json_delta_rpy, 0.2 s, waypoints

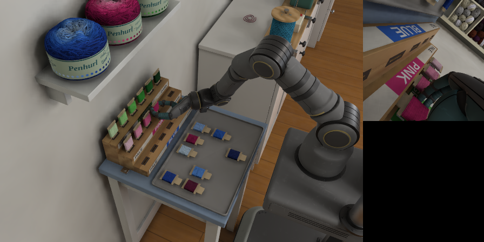R 600 20 99, 99 0 -15, 0 100 0, 30, tips 13 17 104, 18 60 105, 3 61 105. Base. Camera 184 726 922, 28 -61 -74, -91 -42 0

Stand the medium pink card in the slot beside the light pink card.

{"arm": {"position": {"x": -0.1, "y": -0.6, "z": -5.4}, "rotation": {"roll": 0.0, "pitch": 0.1, "yaw": 0.0}, "grip": 0.37, "thumb": {"thumb_x": 0.0, "thumb_y": -1.0, "thumb_z": 0.0}, "index": {"index_x": 0.0, "index_y": 1.0, "index_z": 0.0}, "middle": {"middle_x": 0.0, "middle_y": 1.0, "middle_z": 0.0}}, "base": {"forward": 0.0, "left": -0.1, "turn_left": 0.0}}
